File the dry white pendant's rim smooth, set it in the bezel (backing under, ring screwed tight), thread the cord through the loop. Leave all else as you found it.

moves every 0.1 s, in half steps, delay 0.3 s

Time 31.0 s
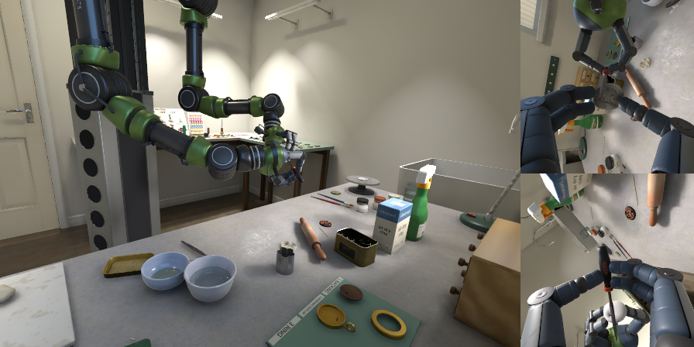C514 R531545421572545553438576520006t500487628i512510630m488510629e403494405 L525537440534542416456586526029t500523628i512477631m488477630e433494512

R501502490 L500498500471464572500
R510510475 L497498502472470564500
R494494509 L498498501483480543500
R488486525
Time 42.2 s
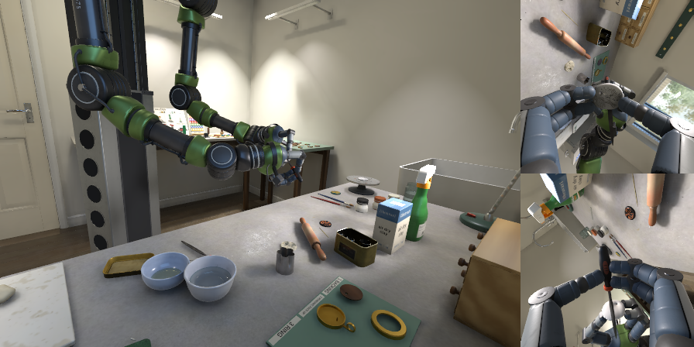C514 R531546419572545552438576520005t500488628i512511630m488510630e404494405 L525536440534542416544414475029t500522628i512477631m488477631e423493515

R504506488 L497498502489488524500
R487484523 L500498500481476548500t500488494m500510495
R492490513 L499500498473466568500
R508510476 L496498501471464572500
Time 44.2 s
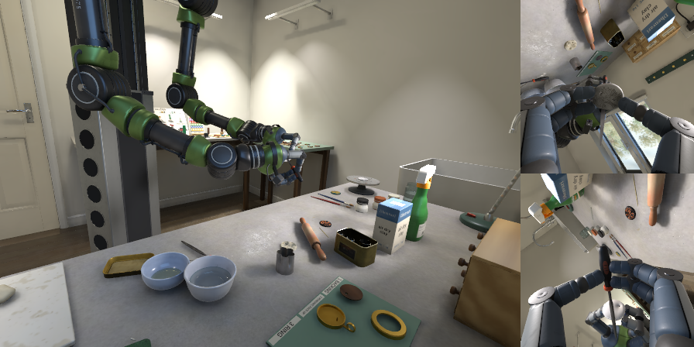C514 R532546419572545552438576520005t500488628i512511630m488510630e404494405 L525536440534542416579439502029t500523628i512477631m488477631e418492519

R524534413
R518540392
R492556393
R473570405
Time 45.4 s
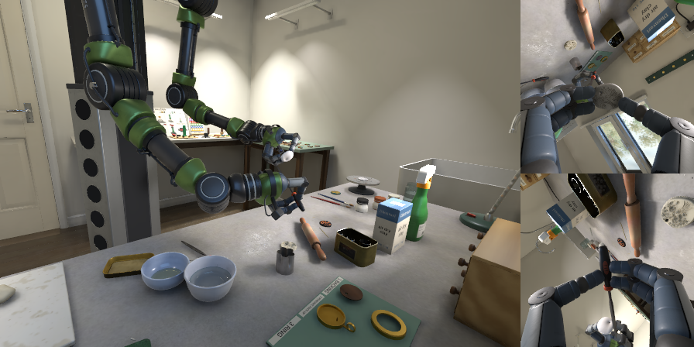C514 R530558399572545552438576520005t500488628i512511630m488510630e416493400 L525536440534542416579439502029t500523628i512477631m488477631e418492519

R522440541490506499500
R515428569490506499500
R496436591
R476442616497502499500
R472448621
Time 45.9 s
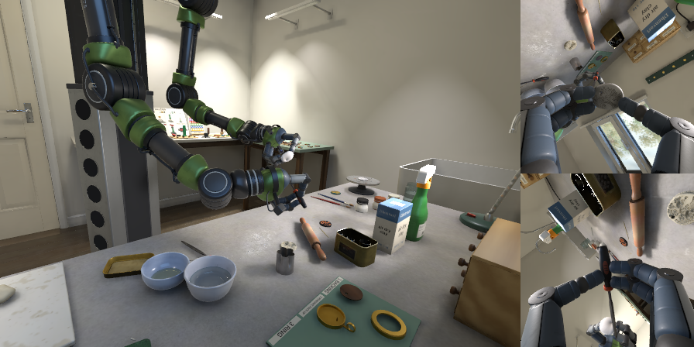C514 R532555401573546551438576519005t500488628i512511630m488510630e414494402 L525537440534542416579439502029t500523628i512477631m488477631e418492519

R492480560
R513510494
R508506490
R490486525 L500500500
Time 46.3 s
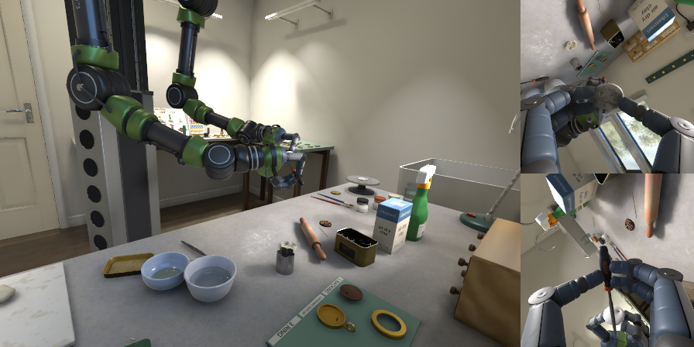C514 R530545417574548548439577518005t500488628i512511630m488510630e402494406 L525536440534542416579439502029t500523628i512477631m488477631e418492519

R493494514
R507512478
R501504487
R488486525
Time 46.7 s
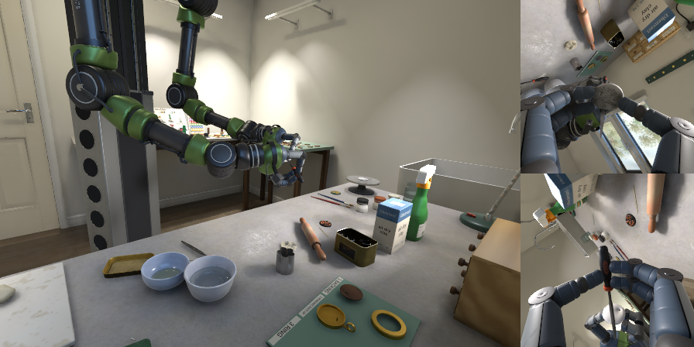C514 R531545419574547548439577518005t500488628i512511630m488510630e402494405 L525537440534542416580439502029t500523628i512477631m488477631e418492519

R494492513
R509512477
R504504488
R487486523
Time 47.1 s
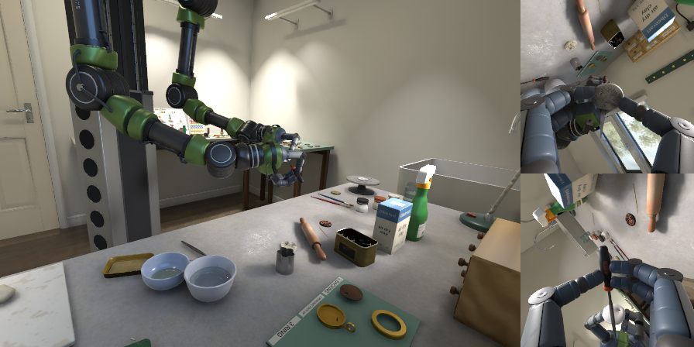C514 R531545420574547548439577518005t500488628i512511630m488510630e402494405 L525537440534542416579439502029t500523628i512477631m488477631e418492519

R492492513
R508512476
R504506488
R488486525
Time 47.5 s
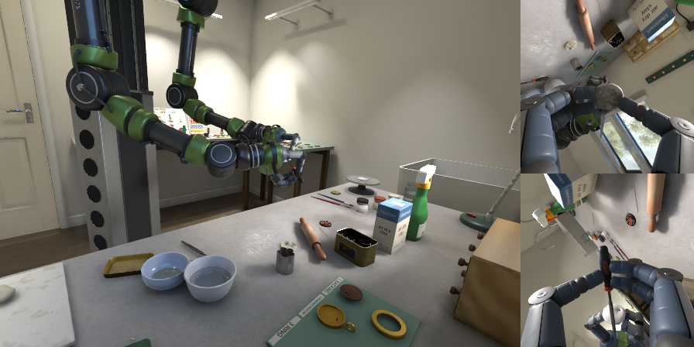C514 R531545420574547548439577518005t500488628i512511630m488510630e402494405 L525537440534542416580439502029t500523628i512477631m488477631e418492519

R493492514
R509512477 L498498501501502494500
R503506486 L497498502510514475500
R485486524 L498500501520524451500
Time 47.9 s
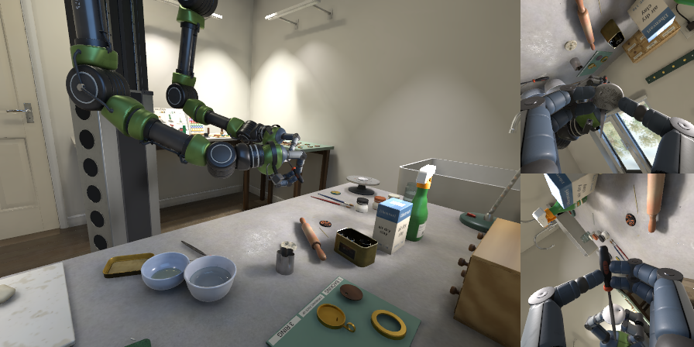C514 R531545420574547548439577518005t500488628i512511630m488510630e402494405 L525537440534542416579439502029t500523628i512477631m488477631e418492519

R489492512 L500500500528534434500
R506512477 L497498499529536428500
R503506486 L496498501523528447500
R488486525
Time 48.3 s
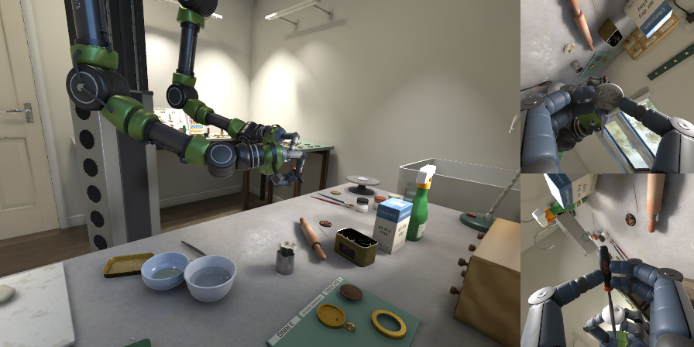C514 R531545419574547548439577518005t500488628i512511630m488510630e402494405 L525537440534542416572431495029t500523628i512477631m488477631e419492518

R493492514
R508512476
R504504488 L497498502499502498500
R485482532
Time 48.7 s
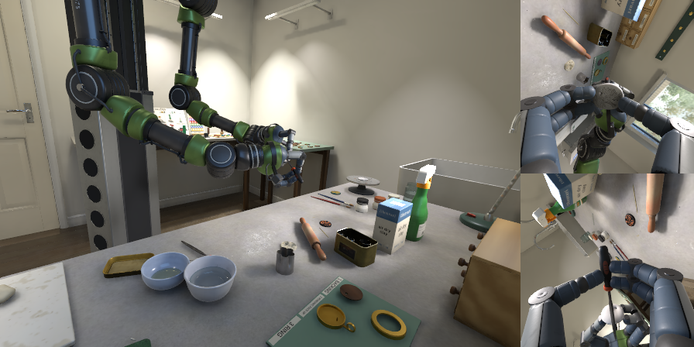C514 R531545419574547548439577518005t500488628i512511630m488510630e402494405 L525537440534543416545414475029t500523628i512477631m488477631e423493515

R473472554 L500500500
R477478541
hold
hold
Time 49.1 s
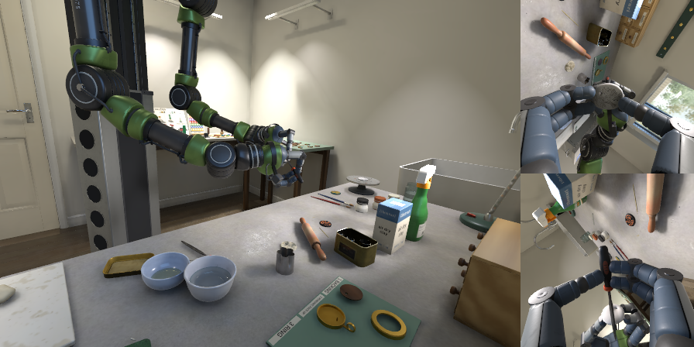C514 R531545420574547548439577518005t500488628i512511630m488510630e402494405 L525537440534542416543414474029t500523628i512477631m488477631e423493515

hold
Lt500489495
hold
R501500494
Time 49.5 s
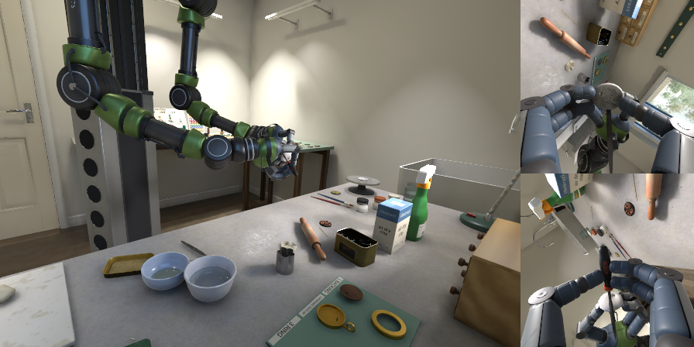C514 R528543425574547548439577518005t500488628i512511630m488510630e398494406 L525536440534542416543414474029t500523628i512477631m488477631e423493515

R515518461
R529532435 L497498499
R514516470
R490488521
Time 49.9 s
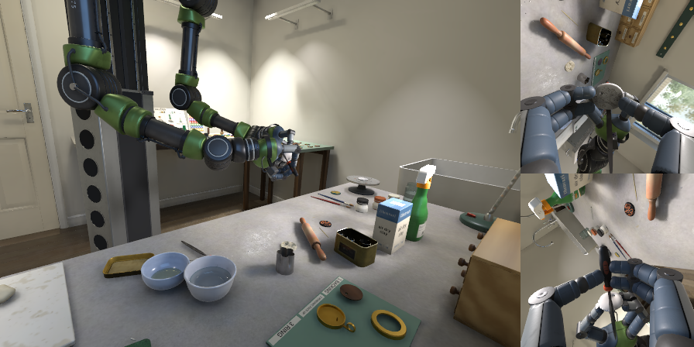C514 R528543425574547548439577518005t500488628i512511630m488510630e398494406 L525537440534542416543414474029t500523628i512477631m488477631e423493515

R492494513
R506510477
R503504486
R488486525
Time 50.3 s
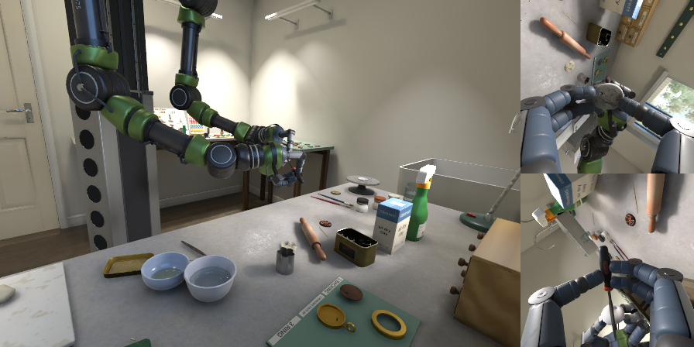C514 R531545419574547548439577518005t500488628i512511630m488510630e402494405 L525537440534542416543414474029t500523628i512477631m488477631e423493515

R494494513
R509512477 L498498501502502496500
R504504488 L497498502510512475500
R485484524 L498498501519524452500
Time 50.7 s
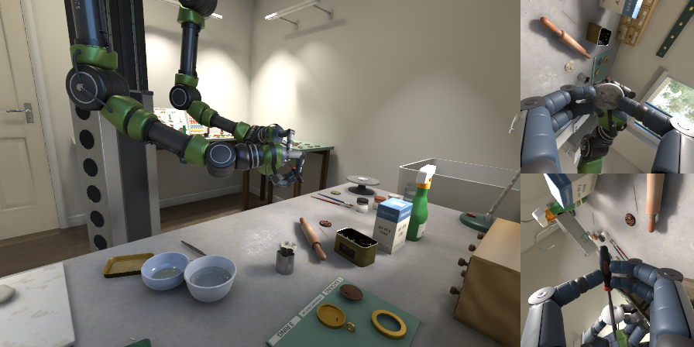C514 R531545419574547548439577518005t500488628i512511630m488510630e402494405 L525537440534542416543414474029t500523628i512477631m488477631e423493515

R490492514 L500500500527532432500
R505512475 L498500501529536428500
R503506486 L496500501523528447500
R488486525 L498500501
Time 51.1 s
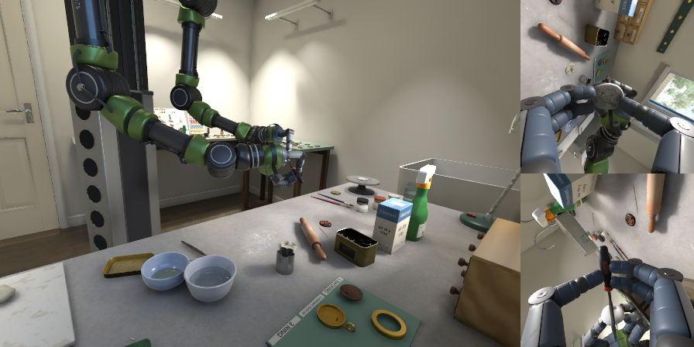C514 R531545420574547548439577518005t500488628i512511630m488510630e402494405 L525536440534542416533411469029t500523628i512477631m488477631e425493514

R493492514
R508512476
R503504486
R488486525
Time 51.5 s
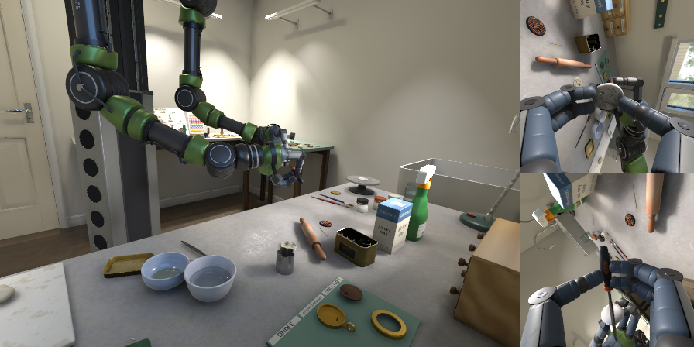C514 R531545419574547548439577518005t500488628i512511630m488510630e402494405 L525537440534542416497411454029t500523628i512477631m488477631e429494512

R493492514
R509512477 L497498499
R504504488
R488486525
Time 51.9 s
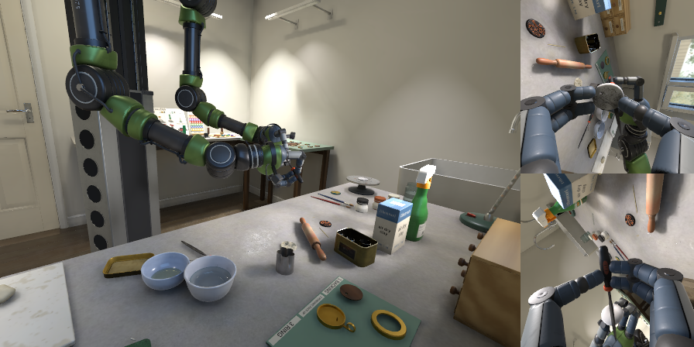C514 R531545419574547548439577518005t500488628i512511630m488510630e402494405 L525537440534542416496411454029t500523628i512477631m488477631e430494512

R493492514
R508512476
R506504487
R488486525m500493496
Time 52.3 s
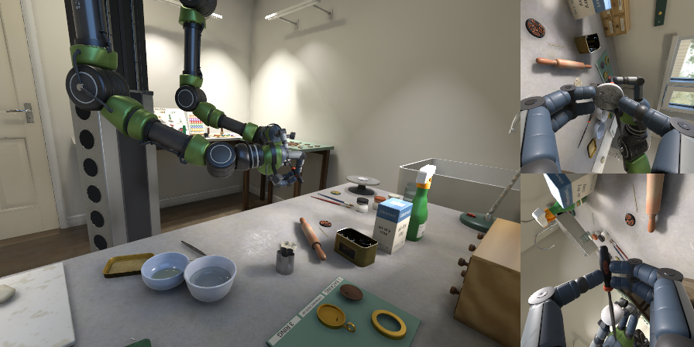C514 R531545420574547548439577518005t500488628i512511630m488510630e402494405 L525537440534542416496411454029t500523628i512477631m488477631e430494512

R493494514
R512518463
R525536414
R519542394
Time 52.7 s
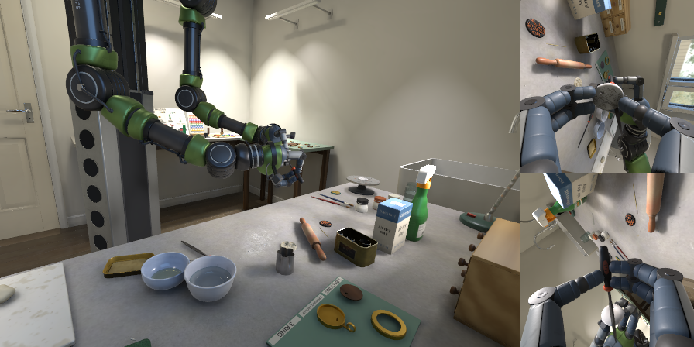C514 R531545420574547548439577518005t500488628i512511630m488510630e402494405 L525537440534542416496411454029t500523628i512477631m488477631e430494512

R496556395
R476568406
R474556435
R481532467
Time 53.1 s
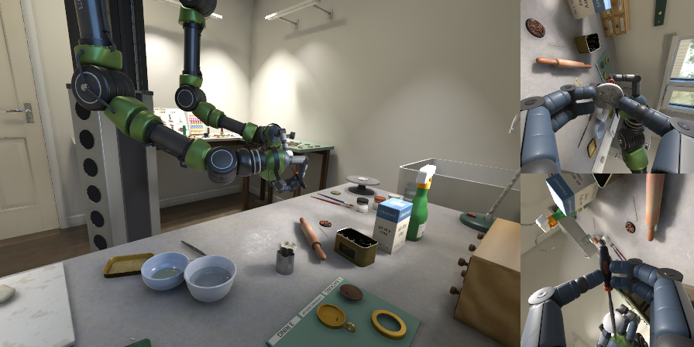C514 R533549411574547548439577518005t500488628i512511630m488510630e408494404 L525536440534542416496411454029t500523628i512477631m488477631e430494512

hold
hold
hold
hold
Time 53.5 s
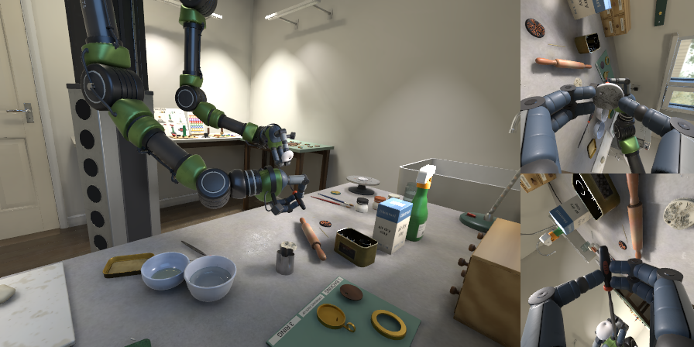C514 R530558399574547548439577518005t500488628i512511630m488510630e414494401 L525537440534542416496411454029t500523628i512477631m488477631e429494512

hold
R512470518497502499500 L498498501489486527500
R521446536496504501500 L498498501477472553500
R521444536496504501500 L498500501468460576500
R510462529497504499500 L497500502466460580500
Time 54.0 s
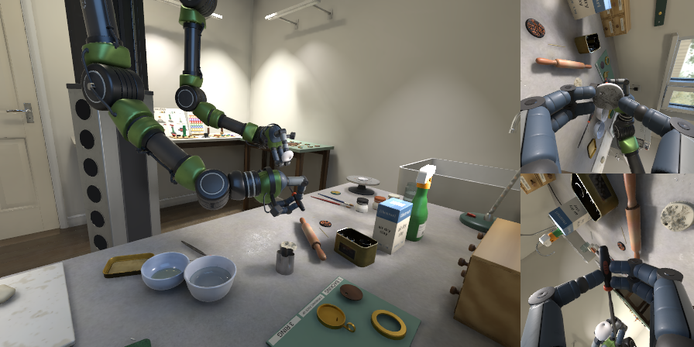C514 R530558399574547548439577518005t500488628i512511630m488510630e414494401 L525537440534542416496411454029t500523628i512477631m488477631e429494512

R494470542 L497500502475470560500
R484468570
R474454606
R471452620
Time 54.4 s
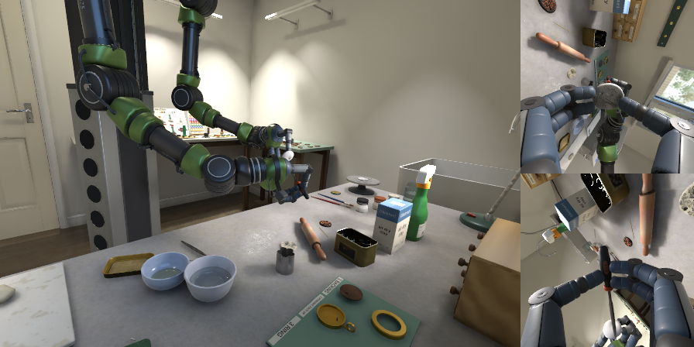C514 R533551403575549545439577518005t500488628i512511630m488510630e409494404 L525537440534542416533411469029t500523628i512477631m488477631e425493514

R490480562 L498498501500498500500
R511510495
R506508491
R490486525
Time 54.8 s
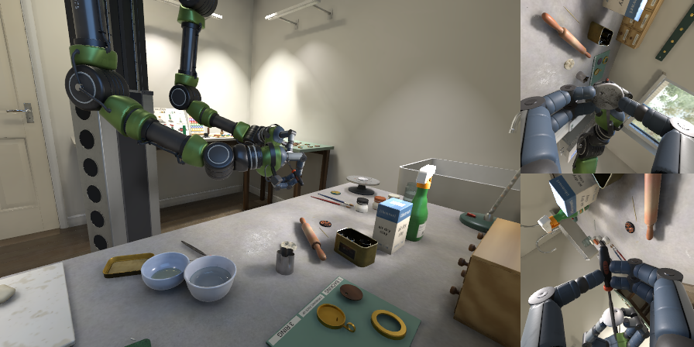C514 R530545417575549545439577518005t500488628i512511630m488510630e401494406 L525537440534542416548415477029t500523628i512477631m488477631e423493515

R493494514
R508512476
R501504487
R488486525
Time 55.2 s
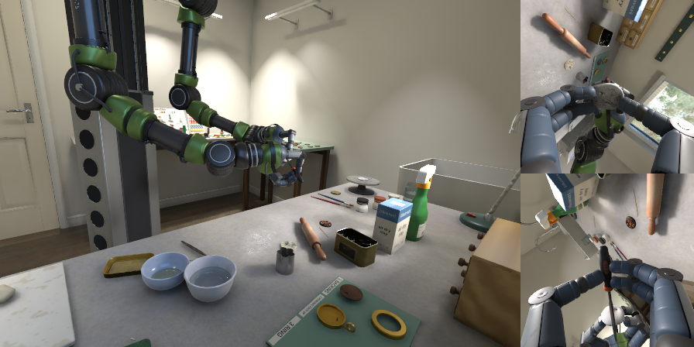C514 R531545419575548545439577518005t500488628i512511630m488510630e401494406 L525537440534542416548415477029t500523628i512477631m488477631e423493515

R493494514
R513516465
R525534414i500491495m500493497
R520542396
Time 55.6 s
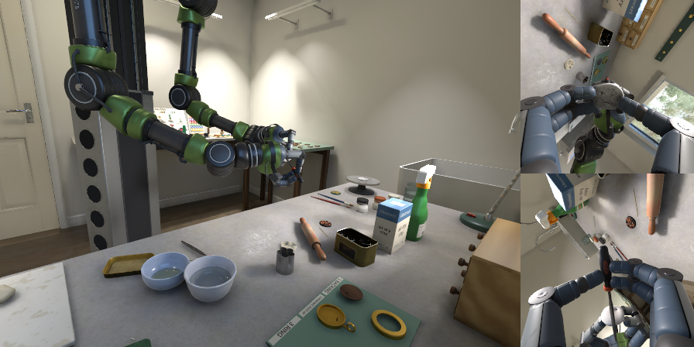C514 R531545419575548545439577518005t500488628i512511630m488510630e401494406 L525537440534542416548415477029t500523628i512477631m488477631e422493515

R497558397
R477570407
R472558435
hold
